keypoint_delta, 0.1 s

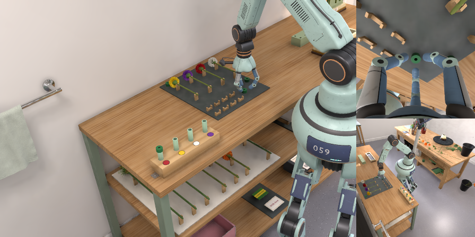R 188 965 1527, 0 100 1, 64 0 77, 37, tips 0 -26 147, 22 13 146, -23 14 146. Base. Camera 1001, -6 59 81, 100 10 0

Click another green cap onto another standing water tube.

R500510500497500497503500504t500499499i501500500m500500500 B500500500
